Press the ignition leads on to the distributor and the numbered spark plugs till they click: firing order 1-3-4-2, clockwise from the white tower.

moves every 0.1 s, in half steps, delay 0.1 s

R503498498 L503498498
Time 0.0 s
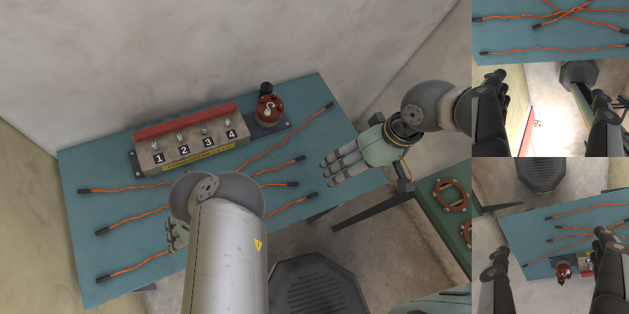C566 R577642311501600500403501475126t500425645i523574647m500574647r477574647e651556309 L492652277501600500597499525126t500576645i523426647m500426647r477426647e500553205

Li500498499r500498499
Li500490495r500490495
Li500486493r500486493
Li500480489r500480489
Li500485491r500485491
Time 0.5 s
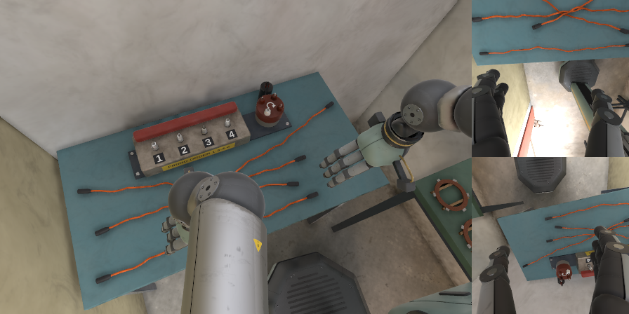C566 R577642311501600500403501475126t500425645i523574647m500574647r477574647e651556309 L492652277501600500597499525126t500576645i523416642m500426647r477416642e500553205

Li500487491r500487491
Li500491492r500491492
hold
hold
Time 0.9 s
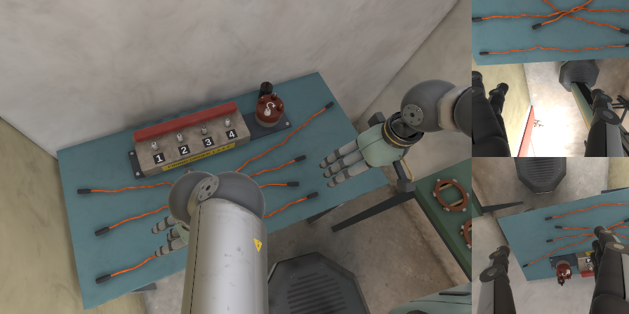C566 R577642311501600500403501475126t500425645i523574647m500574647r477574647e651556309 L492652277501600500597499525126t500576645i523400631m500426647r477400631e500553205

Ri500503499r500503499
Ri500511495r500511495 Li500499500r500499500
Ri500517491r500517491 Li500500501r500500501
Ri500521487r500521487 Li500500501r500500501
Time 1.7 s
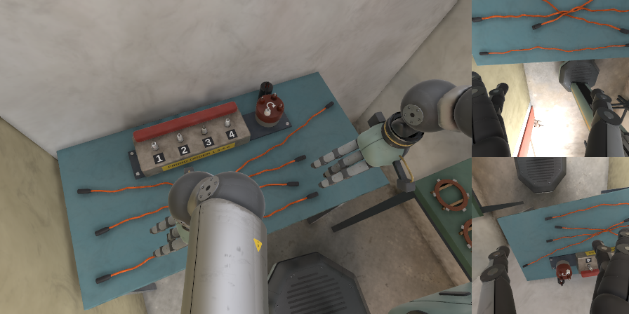C566 R577642311501600500403501475126t500424645i523601631m500574647r477601631e651556309 L492652277501600500597499525126t500576645i523399630m500426647r477399630e500553205

hold
R503494498 L502492499
R503480498e497482500 L502478499e498482504
R503464498e498466501 L503462498e498464504
R504452499e497456500 L504452499e500454503
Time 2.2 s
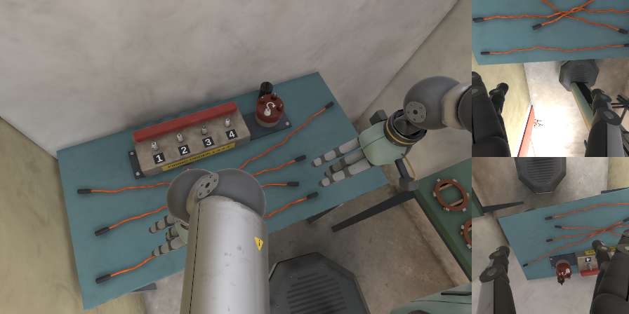C566 R577639311501600500403501475126t500424645i523603629m500574647r477603629e651555309 L492649277501600500597499525126t500576645i523399630m500426647r477399630e501551204

R504448499e498456497 L503448498e502454503
R502450499e498458497 L503450498e501456502
R502458499e497460500 L503456498e498460504
R503470498e495466504 L502470499e493464508
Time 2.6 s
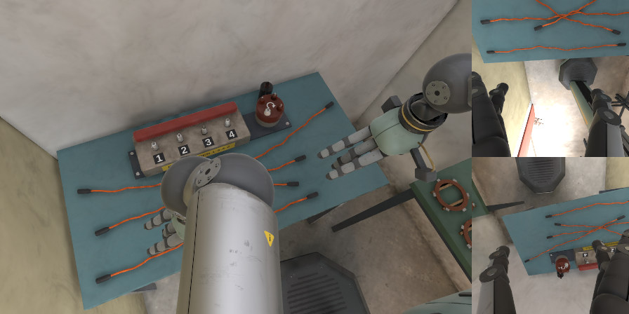C566 R577628311501600500403500475126t500424645i523603629m500574647r477603629e651545308 L492638277501600500597499525126t500576645i523399630m500426647r477399630e501541204

R503486498e496480505 L502486499e493478508
hold
hold
hold
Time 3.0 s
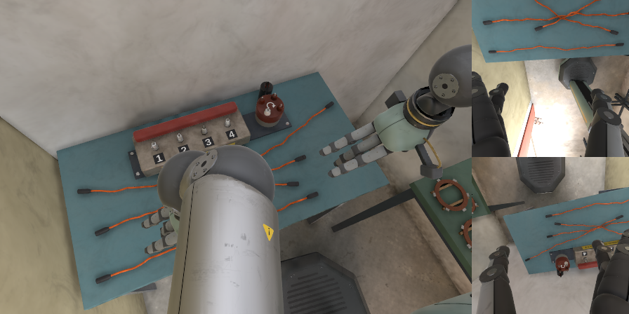C566 R577626311501600500403501475126t500424645i523603629m500574647r477603629e651540309 L492636277501600500597499525126t500576645i523399630m500426647r477399630e500536205

hold
B501501501
B505507505
B513519513
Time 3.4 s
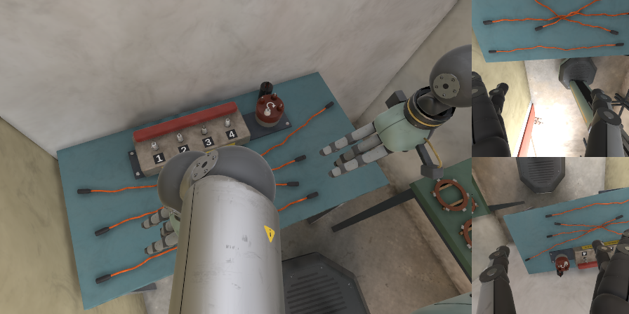C566 R577626311500600500403500475126t500424645i523603629m500574647r477603629e651540309 L492635277501600500597499525126t500576645i523399630m500426647r477399630e500536205

B521533522
B526542528
L483508501 B528545530
B527543528
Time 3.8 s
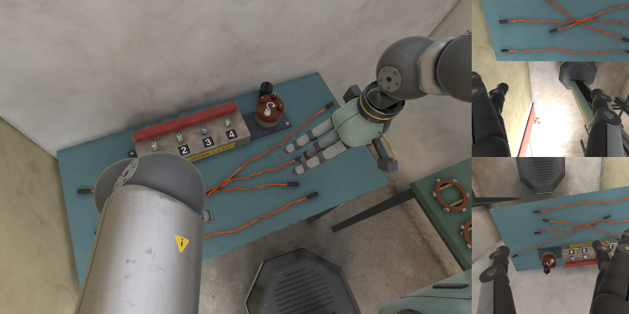C566 R554626314500600500405500468126t500424645i523603629m500574647r477603629e631540315 L472635274501600500595499532126t500576645i523399630m500426647r477399630e487536203

B523536524
B515523516
B506509507
hold
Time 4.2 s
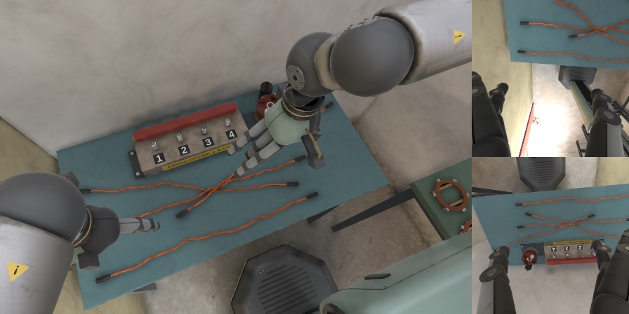C566 R530626314501600500407501462126t500424645i523603629m500574647r477603629e607540322 L451636269502600500593498538126t500576645i523399630m500426647r477399630e471536198

hold
hold
hold
hold
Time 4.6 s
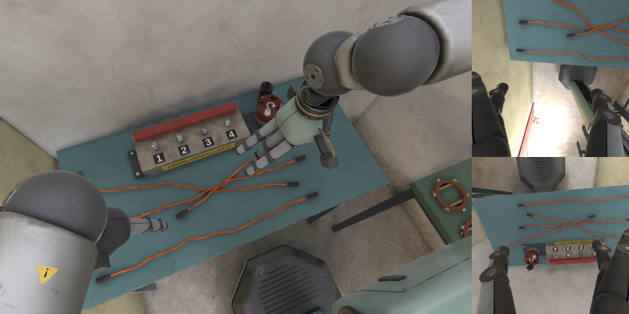C566 R534625314500600500407500463126t500424645i523603629m500574647r477603629e607540322 L455635269500600500593500538126t500576645i523399630m500426647r477399630e471536198

hold
hold
hold
hold
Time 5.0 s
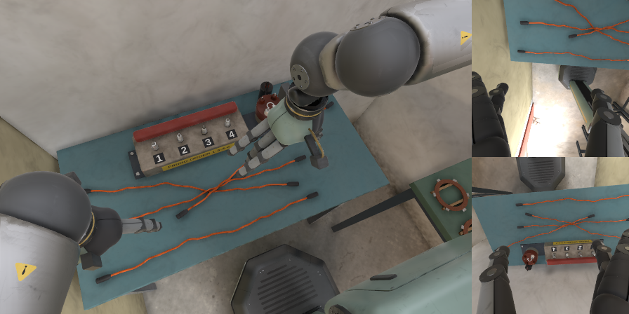C566 R531626314501600500407501463126t500424645i523603629m500574647r477603629e606540322 L452636269501600500593499538126t500576645i523399630m500426647r477399630e471536198

hold
L496500498500498500500
L491502494503494500500
L486504491504488502500
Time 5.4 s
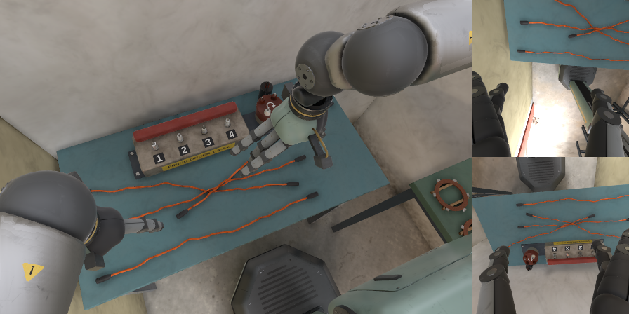C566 R532626314501600500407501463126t500424645i523603629m500574647r477603629e606540322 L453636269501600500592499539126t500576645i523399630m500426647r477399630e471536198

L480506487506482501500
L472508483508476501500
L463514478510468503500
L458522472508464501500e480538465
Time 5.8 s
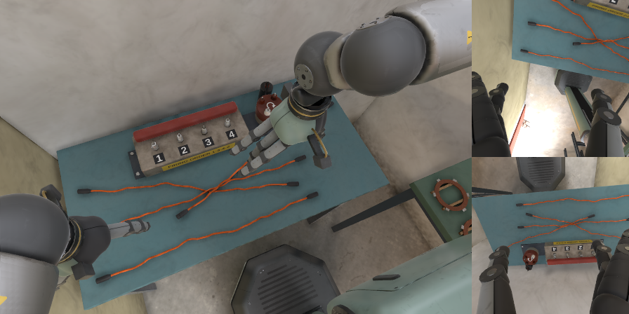C566 R532626314501600500407501463126t500424645i523603629m500574647r477603629e606540322 L447638266500600505585498553126t500576645i523399630m500426647r477399630e469540193

L454530470510460500500e475548461
L452538466510454500500e477552460
L455546464509452498500e475558461
L462558464508450497500e475566464
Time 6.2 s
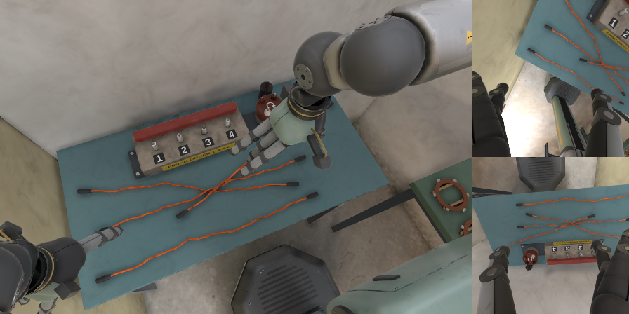C566 R532626314501600500407501463126t500424645i523603629m500574647r477603629e606540322 L436646260498599512563492577126t500576645i523399630m500426647r477399630e465549184

L466566466505450496500e471572469
L473576468504450495500e471576475
L481584475501452494500e468580484
L489592479499454496500e468584494
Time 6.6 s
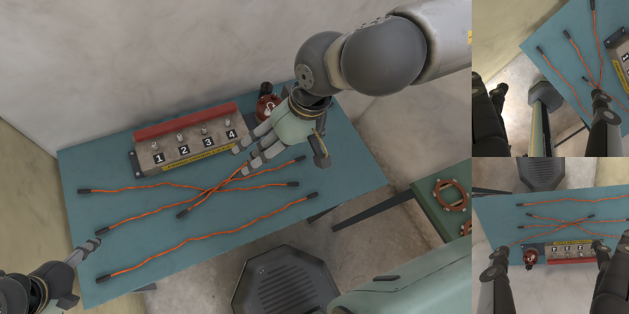C566 R532626314501600500407501463126t500424645i523603629m500574647r477603629e606540322 L429659253497599515534487593126t500576645i523399630m500426647r477399630e459565177

L495594486496456495500e468582502
L502594493495460496500e469580512
L509590498492464499500e469578522
L511584504490468500500e469572532
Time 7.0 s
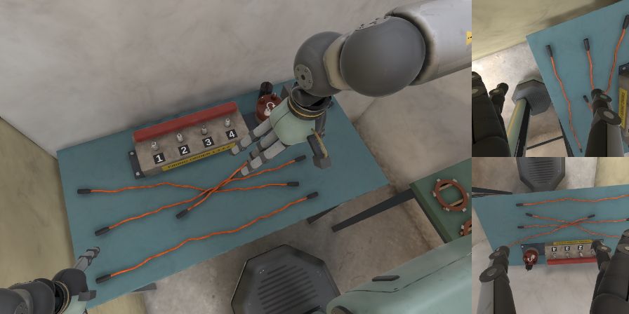C566 R532626314501600500407501463126t500424645i523603629m500574647r477603629e606540322 L427683250497599510498490599126t500576645i523399630m500426647r477399630e453582177

L512576509490472503500e471562537
L510568510488476507500e471554545
L508558514487480510500e473546551
L504548515489484511500e475538552
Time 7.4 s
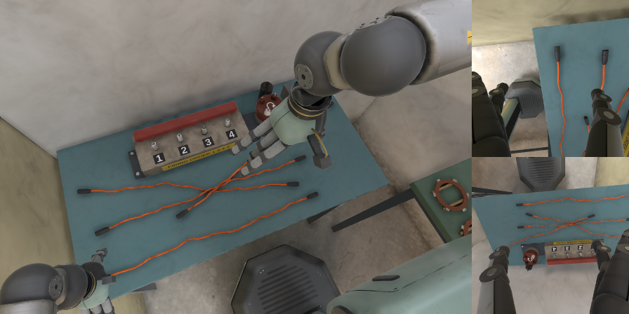C566 R532626314501600500407501463126t500424645i523603629m500574647r477603629e606540322 L428699252492600500478498597126t500576645i523399630m500426647r477399630e447596184

L500538513490486513500
L494528512489488516500
L490522513491490517500e485520547
Re494498502 L487514513493492518500e487508545
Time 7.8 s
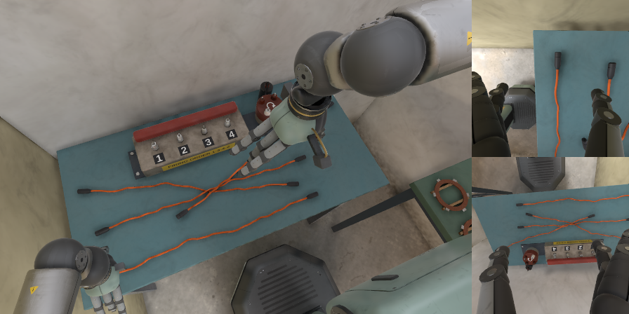C566 R532626314501600500407501463126t500424645i523603629m500574647r477603629e606540322 L427708255483598491468503595126t500576645i523399630m500426647r477399630e442603195

L487506513495494516500e489504541
L484500512496496518500e489500541
L485498507497496515500
L490498503496498511500
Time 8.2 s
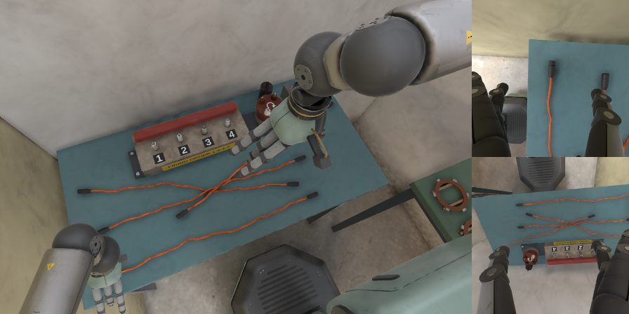C566 R532626314501600500407501463126t500424645i523603629m500574647r477603629e606540322 L423709258471595487464502593126t500576645i523399630m500426647r477399630e440604203

L496498501498498507500
L498498501
hold
hold
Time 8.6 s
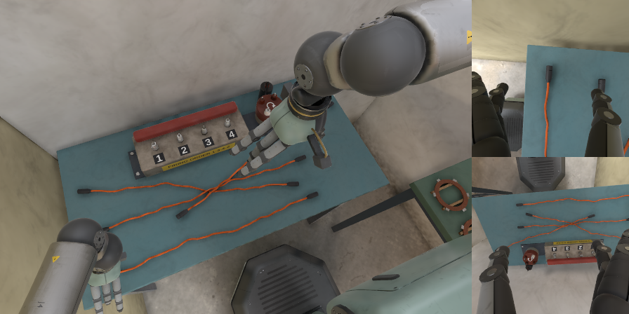C566 R532626314501600500407501463126t500424645i523603629m500574647r477603629e606540322 L422709258468594485463502593126t500576645i523399630m500426647r477399630e440604206

hold
hold
L503496498
L505494496
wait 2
R510512500499494498500t500501500m500499500 L502500499t500499500m500501500
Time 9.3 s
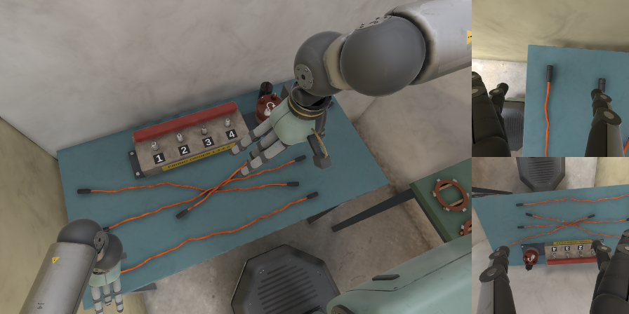C566 R532626314501600500407501463126t500424645i523603629m500574647r477603629e606540322 L422709258468594485463502593126t500576645i523399630m500426647r477399630e440604205

R518526501498486497500t500504500m500496500 L500502500t500496500m500505500
R524538502499480496500t500508500m500492500 L500504500t500492500m500508500
R530546503499478496500t500510500m500490500 L500504497t500490500m500510500
R531550501496476495500t500511500m500490500 L499504496498500501500t500489500m500510500
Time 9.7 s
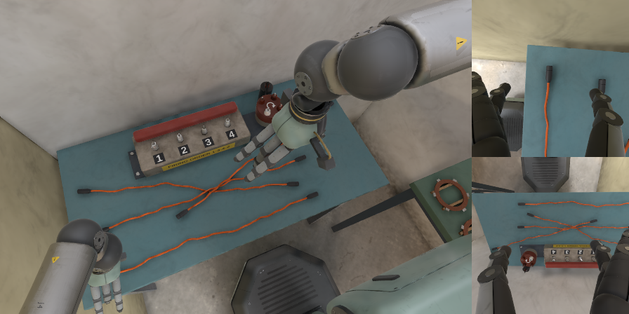C566 R535631314503600499411502454123t500428645i523603629m500569647r477603629e607542324 L421710258468594485463502593123t500572645i523399630m500431647r477399630e440605206

R531550501496474495500t500509500m500490500 L499504496t500491500m500510500
R530550503498474494500t500507499m500489499 L499504498t500493500m500511500
R530550503498474494500t500506499m500489499e490514507 L499504498t500494500m500511500
R531550501498474494500t500506500m500489500e490514507 L499506498t500494499m500511500
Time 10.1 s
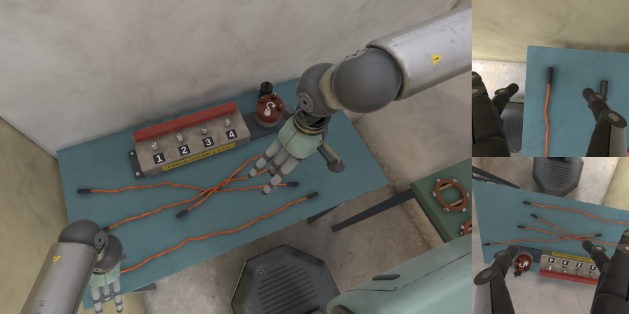C566 R541642315507600498422505438099t500440646i523603629m500556647r477603629e607546328 L421711258467593485463502593099t500560646i523399630m500444647r477399630e440605206

R531550501498476494500t500507500m500490498e490516510 L499506496t500493499m500511497
R531550501496476495500t500508500m500489493e490520510 L500504497t500493499m500511492
R530550503496474495500t500509500m500489489 L499504498t500492499m500511488
R530550503498474494500t500509498m500489486 L499504498t500491499m500510487
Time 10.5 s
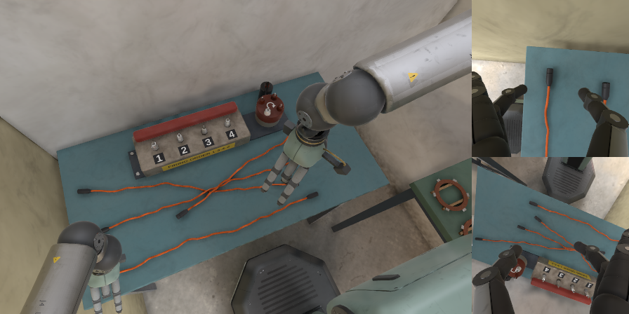C566 R547654316513599498435506424078t500446645i523603629m500542644r477603629e606549330 L420713257467593485463502593077t500553645i523399630m500458644r477399630e440605207

R530548503498476494500t500509495m500490490 L499504498t500491496m500510491
R531550501498476494500t500509493m500490495 L498504497t500490492m500510495
R531550501498474494500t500509490m500491499 L499504496t500491489m500510498
R530550503496474495500t500509488m500495500 L500504497t500490487m500506499
